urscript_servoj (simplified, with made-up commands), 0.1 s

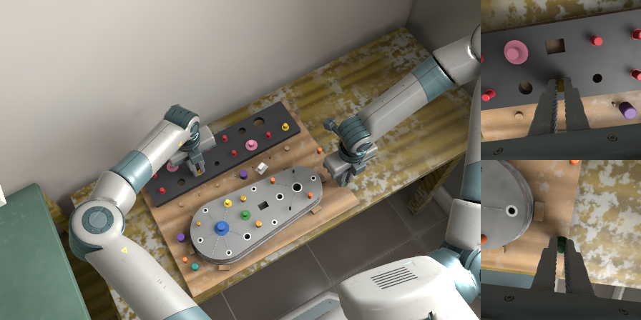R joints -55 141 39 135 91 -52 83, 439 -230 47, 0 0 -100, 0 -100 0, 12. L joints 102 21 -113 84 -77 72 -121, 675 105 50, 0 0 -100, 0 -100 0, 10. Torso joints 520. Base. Camera 52 203 1292, 42 -16 -89, -48 -87 -8
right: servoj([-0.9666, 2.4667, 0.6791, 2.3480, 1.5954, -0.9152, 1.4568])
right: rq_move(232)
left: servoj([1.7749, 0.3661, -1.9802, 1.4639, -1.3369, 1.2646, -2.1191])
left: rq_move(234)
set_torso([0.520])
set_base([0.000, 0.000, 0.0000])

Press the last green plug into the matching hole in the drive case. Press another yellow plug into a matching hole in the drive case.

right: servoj([-0.9039, 2.4708, 0.7075, 2.3426, 1.6968, -0.9427, 1.4074])
right: rq_move(254)
left: servoj([1.8312, 0.3876, -1.9582, 1.5310, -1.3117, 1.3019, -2.0804])
left: rq_move(255)
set_base([0.000, 0.000, -0.0001])
